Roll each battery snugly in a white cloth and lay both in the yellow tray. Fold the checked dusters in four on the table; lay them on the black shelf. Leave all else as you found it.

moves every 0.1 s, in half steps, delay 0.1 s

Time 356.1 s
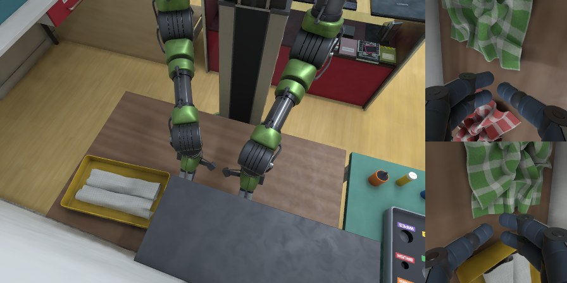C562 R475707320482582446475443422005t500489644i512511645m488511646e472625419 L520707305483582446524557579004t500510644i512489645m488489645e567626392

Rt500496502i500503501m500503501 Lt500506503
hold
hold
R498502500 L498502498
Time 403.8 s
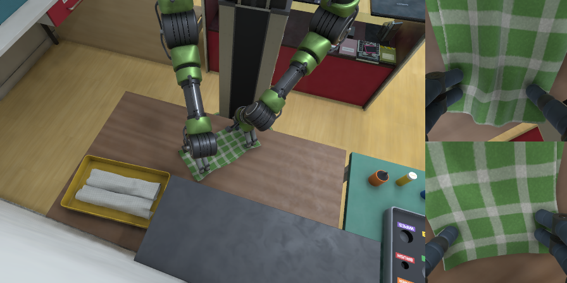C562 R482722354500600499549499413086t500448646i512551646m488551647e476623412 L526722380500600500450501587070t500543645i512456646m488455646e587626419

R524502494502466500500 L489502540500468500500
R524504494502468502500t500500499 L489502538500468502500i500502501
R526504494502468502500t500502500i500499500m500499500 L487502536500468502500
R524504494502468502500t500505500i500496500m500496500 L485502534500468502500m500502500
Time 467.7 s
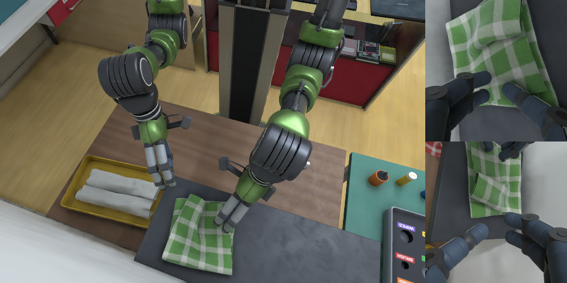C562 R475634300523561424498422437018t500482645i512517646m488517647e468623410 L505645280449572453538568563012t500515645i512486647m488486647e560619372

R540500487504494498500 L528502488502518504500
R538500487504494498500 L526502490502518504500
R536502489 L524502492502516504500
R530500491502496498500 L518502494502514502500
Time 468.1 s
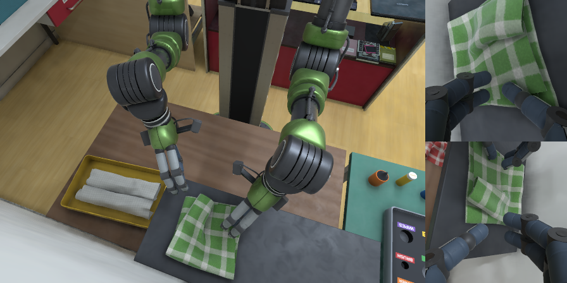C562 R481634298526562426500424435017t500482645i512516646m488516647e469621407 L509645278442571459542568559012t500515645i512486647m488486647e562618369

R524500494502496498500 L514502494502510502500t500505502
R516500496 L510502496
hold
hold
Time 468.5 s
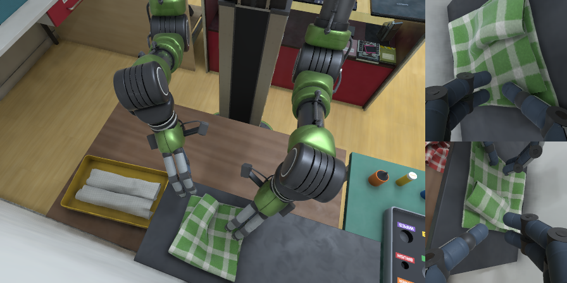C562 R485634297528563428500424434017t500482645i512516646m488516647e470621405 L511645277439570463545568558012t500515646i512486647m488486647e563617367

hold
R504498498
R508498494502500500500
R512500488
R516500484504498498500
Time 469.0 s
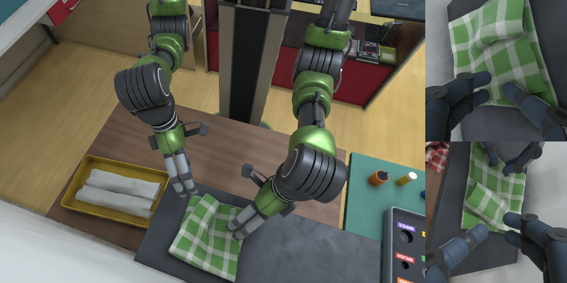C562 R485634296528563428500425434017t500482645i512516646m488516647e470620404 L511645277439570464545568558012t500515646i512486647m488486647e563617367

R518502478506498498500
R520502476506496498500
R520506476506498498500
R520506476506498498500
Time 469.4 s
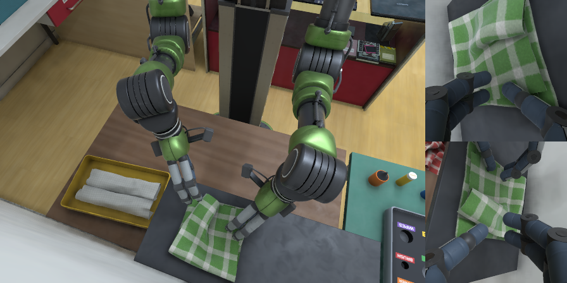C562 R488635293529565430500427432017t500482645i512516646m488516647e471618400 L511645277439570464545568558012t500515646i512486647m488486647e563617367

R518508478506498498500
R516508478506498498500
R512512480508500500500
R510516480508500500500
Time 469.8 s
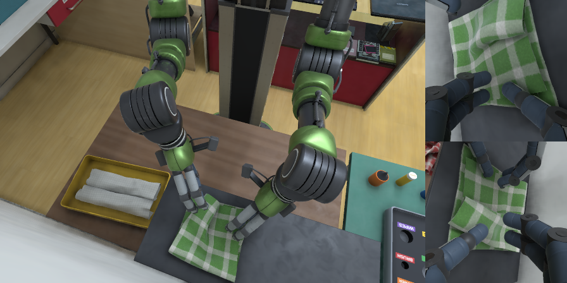C562 R491636289531567433500429430017t500482645i512516646m488516647e472616395 L511645277439570464545568558012t500515646i512486647m488486647e563617367

R508520482508500500500
R506524484506500500500
R502528490504500500500
R496530498
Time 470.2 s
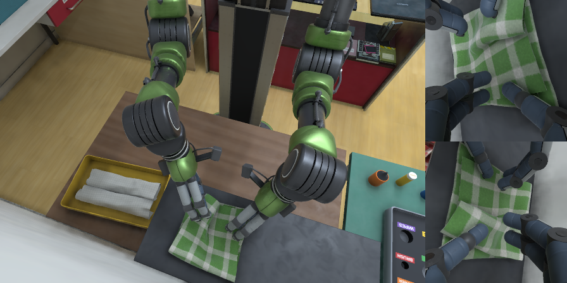C562 R492639285531570436500432427017t500482645i512516646m488516647e472614391 L511645277439570464545568558012t500515646i512486647m488486647e563617367

R488524502
R480518506 Lt500505501
R474510508
R468508511
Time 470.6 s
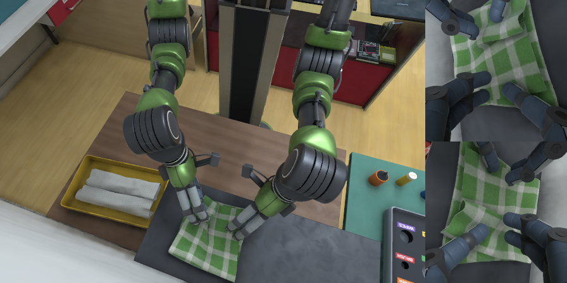C562 R491644285531570436500433426016t500483645i512516646m488516647e472614391 L511645277439570464545568558012t500515646i512486647m488486647e563617367

R466502511
R466500511 L502502502
R472492510
R480486510498500500500
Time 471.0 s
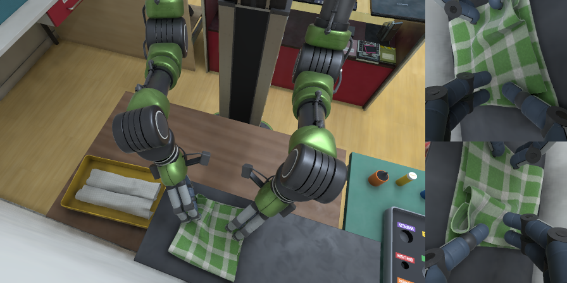C562 R486645286531570436500433426016t500483645i512516646m488516647e470615393 L511645277439570464545568558012t500515645i512486647m488486647e563617367

R488478512494500500500
R492472514492500500500
R494470518490500500500
R496470520490502502500 Lt500506502
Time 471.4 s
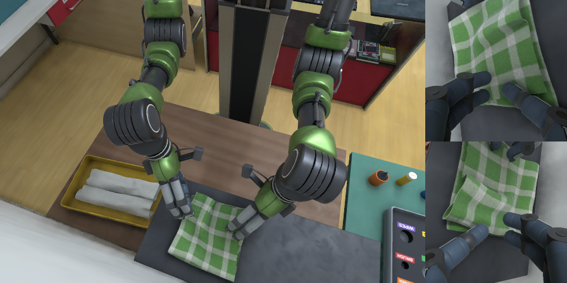C562 R483642288531569435500431427017t500483645i512516646m488516647e469616395 L511645277439570464545568558012t500515645i512486647m488486647e563617367

R496472520490504502500
R498474522490506502500
R498476524488508504500
R500476526488510504500
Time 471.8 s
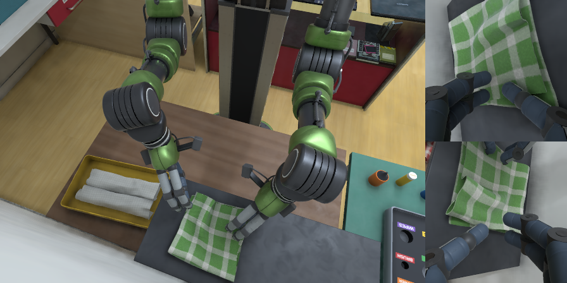C562 R482637291529566430500427431017t500483645i512516646m488516647e469618399 L511645277439570464545568558012t500515645i512486647m488486647e563617367

R500480526488510504500
R502482524490510504500
R502486520492508504500
R502488516494506504500
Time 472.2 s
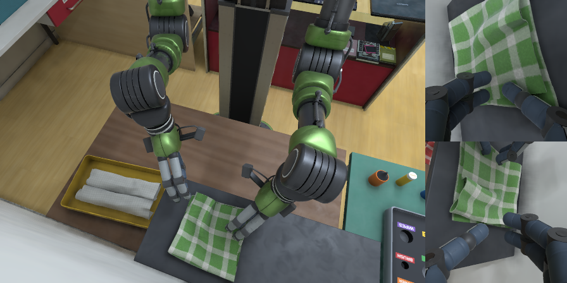C562 R482634294524562425498423436017t500483645i512516646m488516647e470620404 L511645277439570464545568558012t500515645i512486647m488486647e563617367

R500492510496504502500
R500496506
hold
Lt500505502
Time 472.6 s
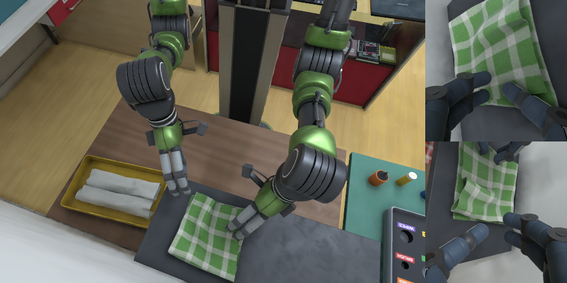C562 R482632296521560423497421438017t500483645i512516646m488516647e470621407 L511645277439570463545568558012t500515645i512486647m488486647e563617367

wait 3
R504500500
R510500496502498498500
R516502492504494498500 Lt500506502
R520504488504492496500
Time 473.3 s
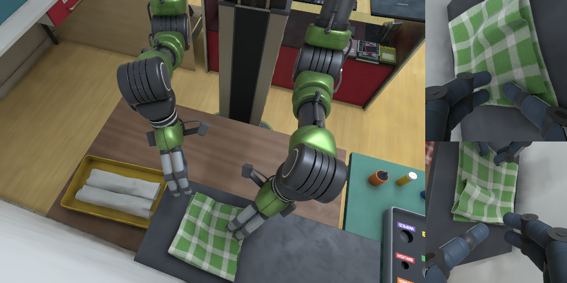C562 R483633296521560423497422438017t500483645i512516646m488516647e470621407 L511645277439570464545568558012t500515646i512486647m488486647e563617367

R524506486506490496500
R526510484508490496500
R526512484508490496500
R524514482508492496500
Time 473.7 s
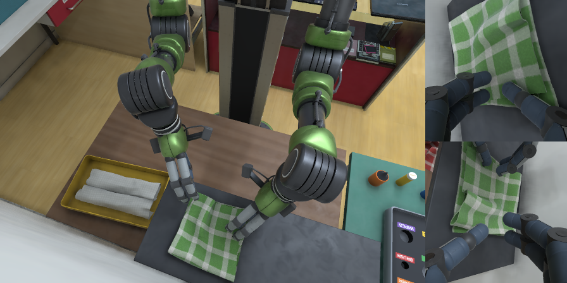C562 R487634293527562427499424435017t500483645i512516646m488516647e471620403 L511645277439570464545568558012t500515646i512486647m488486647e563617367

R522516482510494498500
R518516482510496498500
R516518484510496498500
R514520484510498498500
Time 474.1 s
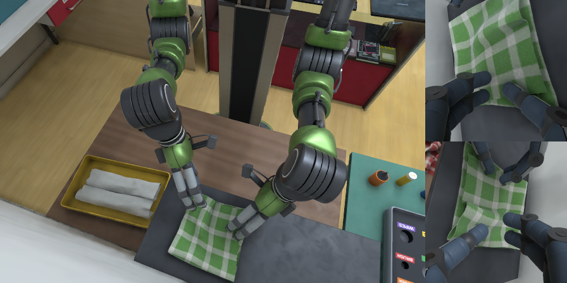C562 R490637290530566431500427431017t500483645i512516646m488516647e471618398 L511645277439570464545568558012t500515646i512486647m488486647e563617367

R512522484512498500500
R508526486512500500500
R502528490
R496530498
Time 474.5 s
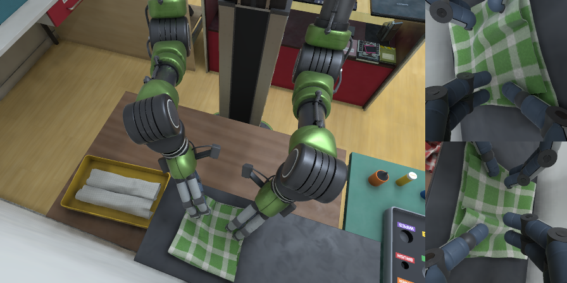C562 R492641287531570436500432427017t500483645i512516646m488516647e472615394 L511645277439570464545568558012t500515646i512486647m488486647e563617367

R486522504 Lt500506501
R478514508
R470506509
R466504511
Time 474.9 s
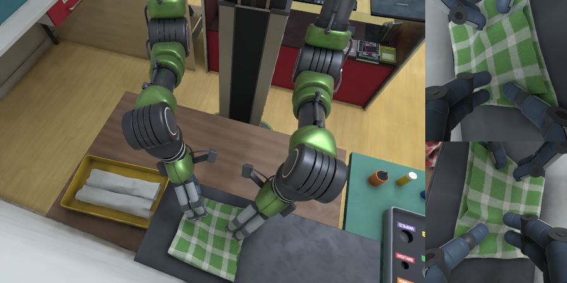C562 R490645287531570436500433426016t500483645i512516646m488516647e471615394 L511645277439570464545568558012t500515645i512486647m488486647e563617367

R466502511
R472498510
R480488510498500500500
R488476512494500500500
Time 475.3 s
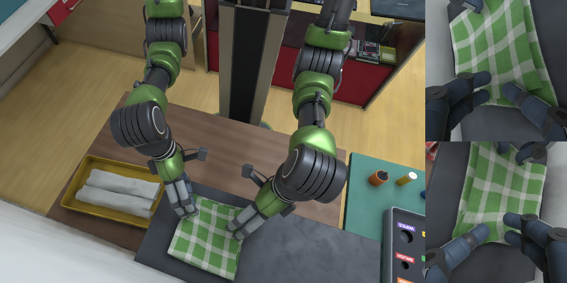C562 R485645289531570436500433426015t500484645i512516646m488516647e469616395 L511645277439570464545568558012t500515645i512486647m488486647e563617367

R494470514492500500500 Lt500506502
R498468516490500502500
R500470520490502502500
R502472522490506502500
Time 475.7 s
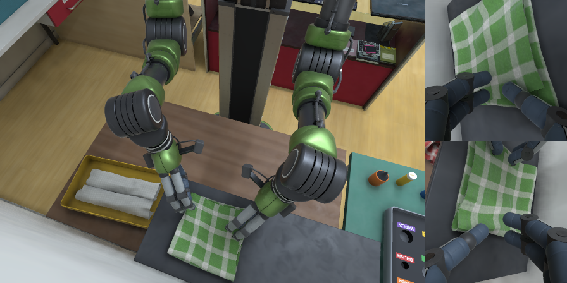C562 R483640291531568433500430429017t500483645i512516646m488516647e469617397 L511645277439570464545568558012t500515645i512486647m488486647e563617367

R504474524490508504500
R504476526490510504500
R506478528490512506500 Lt500505502
R507480532490514506500
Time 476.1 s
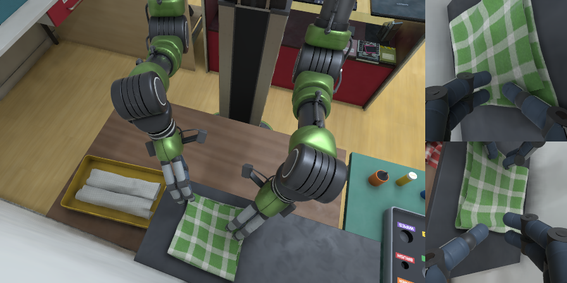C562 R484636294526564428499426433017t500483645i512516646m488516647e470619402 L511645277439570463545568558012t500515645i512486647m488486647e563617367

R507482532490514506500
R507486532492514506500
R506488526492512504500
R504492520494510504500
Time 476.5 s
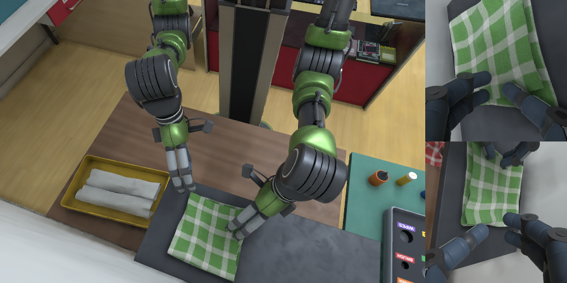C562 R485633299518562423496422437017t500483645i512516646m488516647e471622408 L511645277439570464545568558012t500515646i512486647m488486647e563617367

hold
hold
Lt500506502
hold
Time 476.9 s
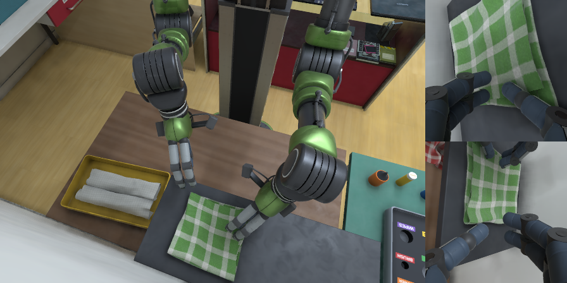C562 R485633301515560421495421439017t500483645i512516646m488516647e472623411 L511645277439570464545568558012t500515646i512486647m488486647e563617367

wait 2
R502498506498502500500 L502488504496498500500
R504498512t500501500m500499500 L506474506494494502500
R508496520494504502500i500499500 L512462512488490502500
R511496530494504504500i500500501 L518460520484486504500t500502500
R517500544492504504500i500499500 L533468535482480504500t500496499
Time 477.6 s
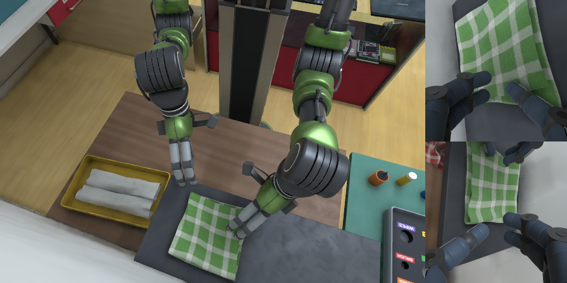C562 R485632301514559421495420440016t500483645i512516646m488516647e472623413 L512642277440569460543570557017t500520647i512486647m488486647e563618368

R523504554492504504500m500499500 L547480551480476504500t500495498
R529510563492504504500t500501500 L561492567480474504500t500495499
R533514567494502504500 L571496579480472504500t500497499m500501500
R535518567494502504500t500504499i500497499m500497499 L578498585484472502500i500501500
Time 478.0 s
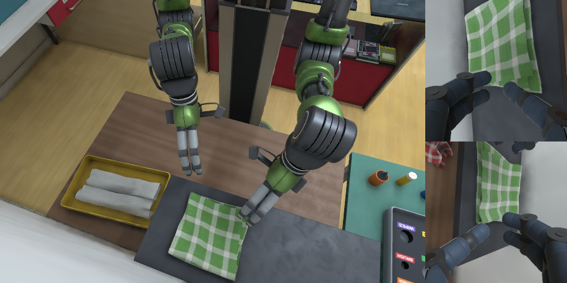C562 R489633309510556418495418443015t500484645i512515647m488515647e473626422 L519638284444563446534577554013t500516646i512486647m488486647e568623381

R537522565496500504500t500501500i500500501m500499500 L578498585488474500500
R537528563498500504500t500503499i500498499m500497499 L575504579492476496500
R537536561502500504500t500499500i500501500m500501500 L571512571496476494500t500499500
R537546559506500504500i500499500m500500501 L571528567500478494500
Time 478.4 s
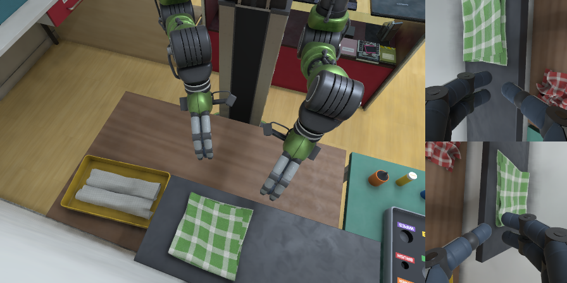C562 R495636320508554416497416445011t500486645i512514647m488513646e472627433 L532638297453558433526581552011t500515646i512487647m488487647e574627401

R539558557510500504500i500501500m500501500 L569544567504478492500
R541570555514498506500t500503499i500498499m500498499 L569558563508480492500
R541578553516498506500t500501500i500498500m500499499 L567568559510482492500t500499500
R539582545516498506500t500503499i500498499m500497499 L559574549510484492500i500501500m500501500
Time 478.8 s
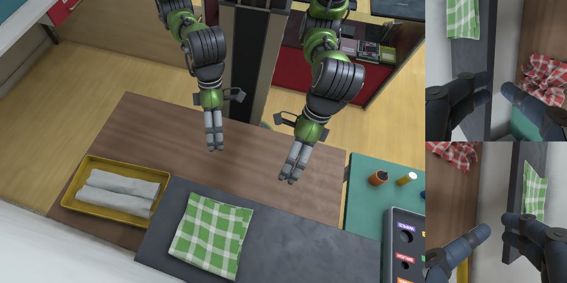C562 R501645329507558419499419441011t500486645i512514646m488513646e470627441 L544645307464560429522580556010t500514646i512487646m488487647e578627416

R537586537516498504500t500506497i500495498m500494498 L553580539512484492500
R530586527516496504500t500511495i500491497m500490497 L540580527512486492500
R526586520516496504500t500509496i500493497m500492497 L534580517512488492500
R522586514514496502500t500505499i500496499m500495499 L528582509510490492500
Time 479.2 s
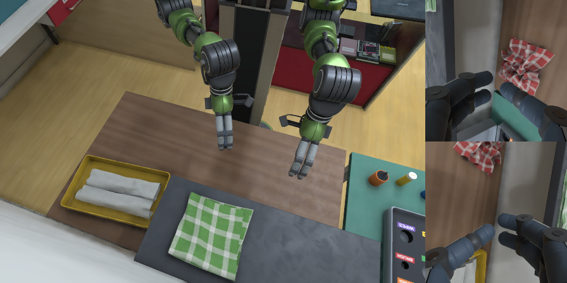C562 R507659335506566425502425434000t500492642i512509644m488508644e469627442 L553657314473566430521575563008t500513645i512488646m488488647e579625425

R520588510514496502500t500491505i500506503m500507503 L524586506510492494500
R520590510512496502500 L520590504510494494500
R520592508512496504500 L520592504512494494500
R518594506512496504500t500497501 L518598502512494494500
